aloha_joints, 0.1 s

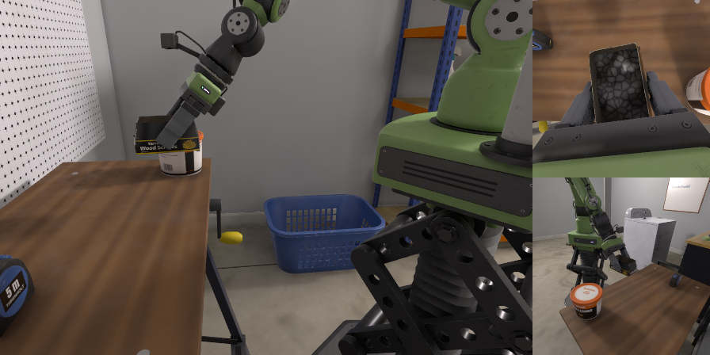R joints -15 51 27 106 0 -9 146, 430 355 144, 32 56 -76, 87 -49 0, 70. Torso joints 221. Camera -93 632 294, 64 -66 -38, -71 -70 2
[-0.258, 0.887, 0.477, 1.851, -0.008, -0.154, 2.543, 0.75, 0.221]

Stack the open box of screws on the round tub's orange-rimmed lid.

[-0.175, 0.900, 0.450, 1.762, -0.041, -0.069, 2.521, 0.72, 0.221]
